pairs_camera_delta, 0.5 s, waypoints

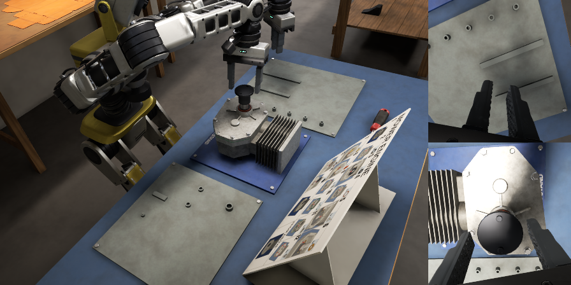R 84 -155 966, 0 83 56, -92 -21 32, 64. L 203 -307 1128, 7 72 69, -37 -62 69, 18. Base. Camera 1577, -7 -73 -68

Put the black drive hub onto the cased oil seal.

R: position x=-38 y=+15 z=-53 rotation rx=+1.0 ry=-14.3 rz=-13.8 | L: position x=+0 y=+0 z=+0 | base forward=+0 left=+0 turn_left=+0.0
